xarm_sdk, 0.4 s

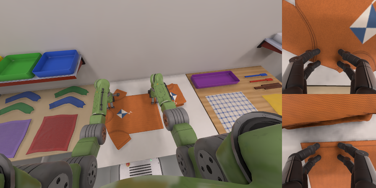R 564 -183 837, 0 0 -100, -100 0 0, 46, tips 18 -31 147, 18 31 147, -18 31 147, -18 -31 147. L 564 176 840, 0 -1 -100, -100 0 0, 46, tips 18 31 147, 18 -31 147, -18 -31 147, -18 31 146. Base. Head -8 55. Camera 106 -10 1605, 57 -8 -82, -14 -99 0
right.set_servo_cartesian([563.5, -183.0, 836.8, -180.0, -0.1, -90.1])
right.set_gripper_position(309)
right.move_thumb(18.4, -31.0, 146.5)
right.move_index(18.4, 30.8, 146.8)
right.move_middle(-18.4, 30.8, 146.8)
right.move_ring(-18.4, -30.6, 146.8)
left.set_servo_cartesian([564.4, 175.8, 839.6, -179.9, -0.3, -90.2])
left.set_gripper_position(309)
left.move_thumb(18.4, 30.8, 147.0)
left.move_index(18.4, -31.0, 146.6)
left.move_middle(-18.4, -31.0, 146.6)
left.move_ring(-18.4, 30.9, 146.5)
base.move(0.0, 0.0, 0.0)
head.move(-8.1, 55.0)

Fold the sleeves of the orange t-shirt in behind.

right.set_servo_cartesian([562.7, -183.5, 831.9, -180.0, -0.1, -90.1])
right.set_gripper_position(310)
right.move_thumb(18.4, -31.4, 146.6)
right.move_index(18.4, 31.0, 146.9)
right.move_middle(-18.4, 31.0, 146.9)
right.move_ring(-18.4, -31.0, 146.9)
left.set_servo_cartesian([564.8, 175.1, 836.9, -179.9, -0.4, -90.2])
left.set_gripper_position(310)
left.move_index(18.4, -31.3, 146.7)
left.move_middle(-18.4, -31.3, 146.7)
left.move_ring(-18.4, 30.5, 146.7)
